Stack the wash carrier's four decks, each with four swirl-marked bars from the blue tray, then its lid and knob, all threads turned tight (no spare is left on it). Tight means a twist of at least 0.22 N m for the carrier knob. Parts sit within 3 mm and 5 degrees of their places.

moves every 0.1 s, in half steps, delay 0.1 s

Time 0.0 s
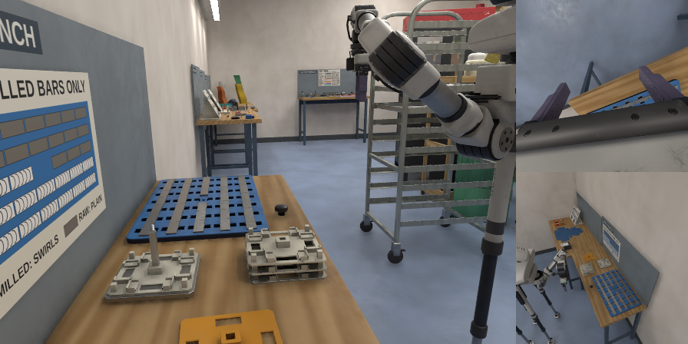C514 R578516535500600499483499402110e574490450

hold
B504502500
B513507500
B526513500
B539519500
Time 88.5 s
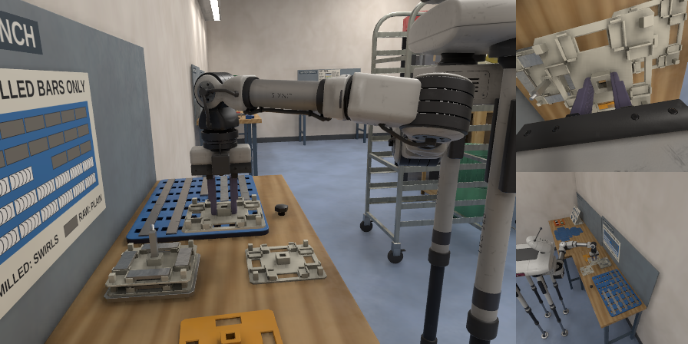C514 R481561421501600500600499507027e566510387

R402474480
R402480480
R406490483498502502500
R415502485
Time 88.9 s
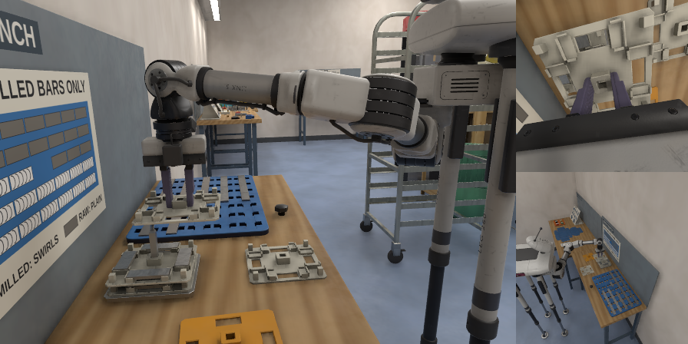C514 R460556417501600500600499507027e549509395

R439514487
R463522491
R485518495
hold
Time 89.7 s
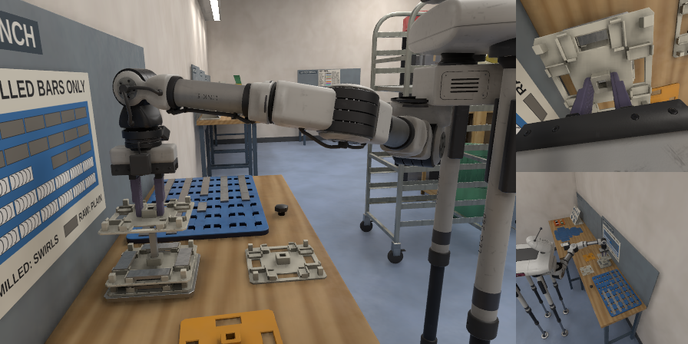C514 R449560415500600499600500506027e538513403

R500516500
R500512500
R500512500
R500512500
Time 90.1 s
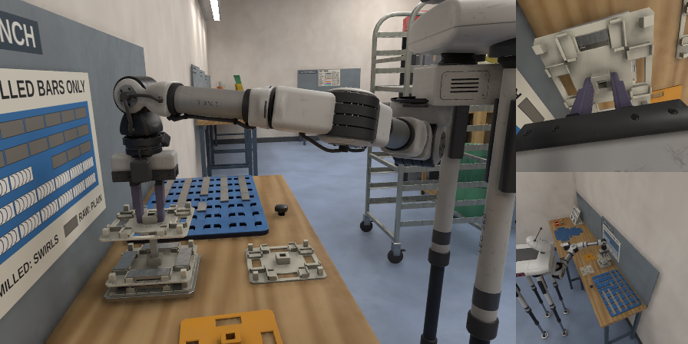C514 R449563415500600499600500506027e538514402

R500514500
R500516500
R500518500
R500520500
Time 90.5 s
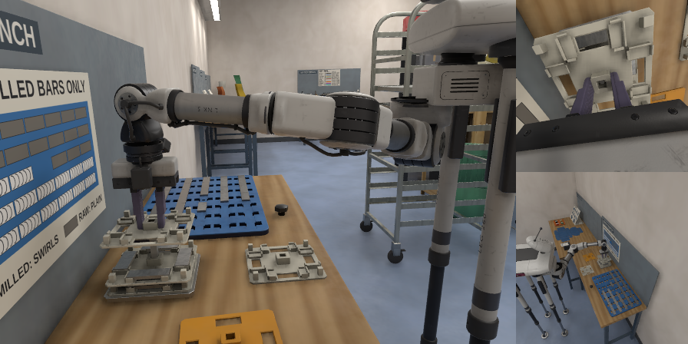C514 R449566415500600499600500506027e538516402

R500528500
R500538498
R500544498
R500544500
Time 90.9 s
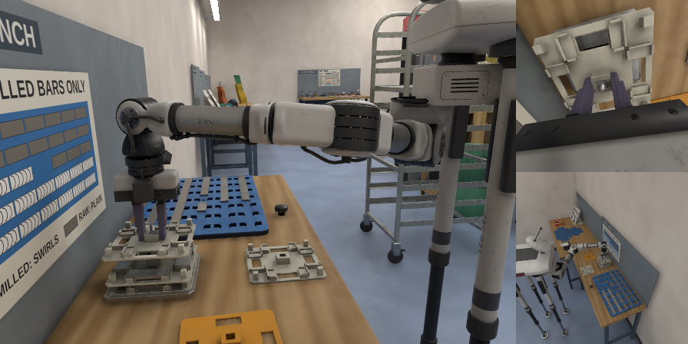C514 R449573415500600499600500506027e538518401

R500532500
R500520500
R500508500
hold
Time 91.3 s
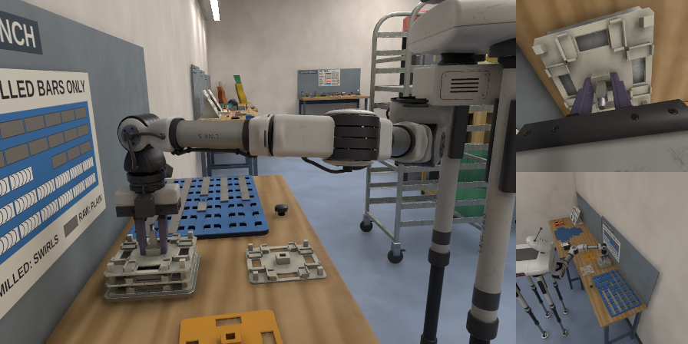C514 R449579415500600499600500506027e538522400

R500500500500498500500
hold
hold
R500500500500500500510
R500500500500500500507
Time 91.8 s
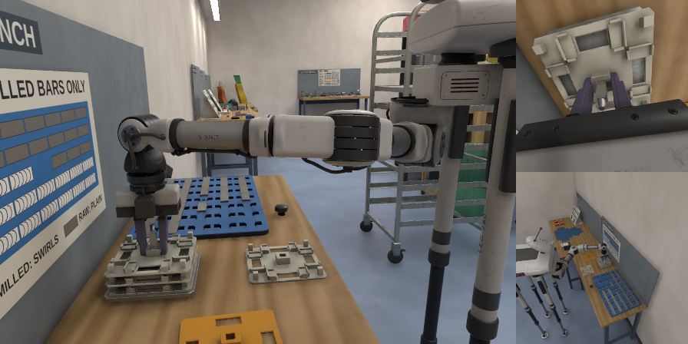C514 R449579415500600499600500507027e538522400

hold
hold
hold
hold
